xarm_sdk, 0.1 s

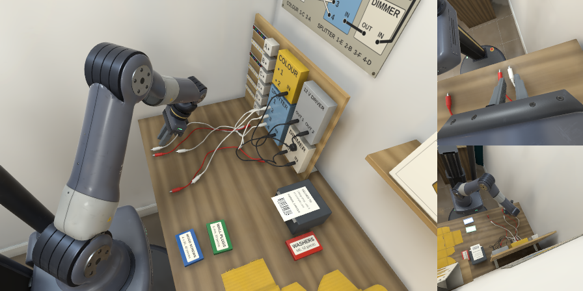R 292 370 49, -57 -1 -82, 0 100 -1, 20. Base. Camera 267 -258 719, 24 61 -76, 94 -33 2
arm.set_servo_cartesian([292.1, 369.9, 49.0, -179.6, -34.5, 179.9])
arm.set_gripper_position(157)
base.move(0.0, 0.0, 0.0)

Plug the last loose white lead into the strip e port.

arm.set_servo_cartesian([287.8, 369.6, 44.3, -179.8, -35.0, 180.0])
base.move(-0.1, -0.1, 0.0)
